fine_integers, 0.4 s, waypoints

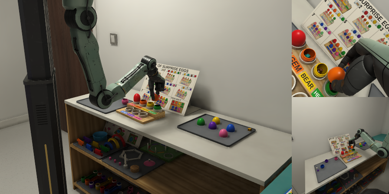R 502 281 890, 0 -1 -100, 65 76 0, 21, tips 19 28 149, 20 82 150, 8 54 75, -13 51 67. Camera 45 -1455 1468, 21 93 -31, 97 -23 -1
50248,28134,89010,10947,29371,-102,2097,1913,2790,14856,1996,8197,14986,799,5396,7535,-1334,5148,6733

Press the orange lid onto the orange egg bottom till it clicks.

45403,36496,88834,10930,29434,-15,614,2133,4599,14460,2234,6491,14565,798,5356,7605,-1332,5152,6724
